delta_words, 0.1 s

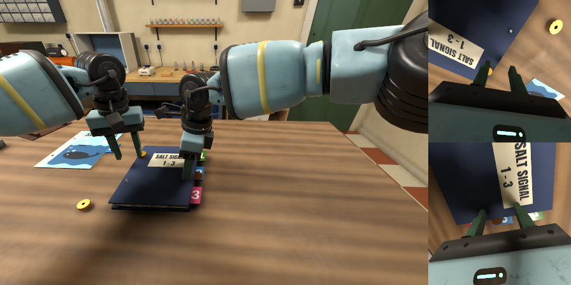R -69 310 346, -22 98 1, 1 -1 100, 60. L -230 284 370, -1 100 0, -96 -1 -27, 41. Base. Head -7 34. Camera 351, 0 56 83, 100 0 0

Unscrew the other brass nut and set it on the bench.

R down 3 tipaway 0 L right 12 up 1 away 21 cw 22 B500500500
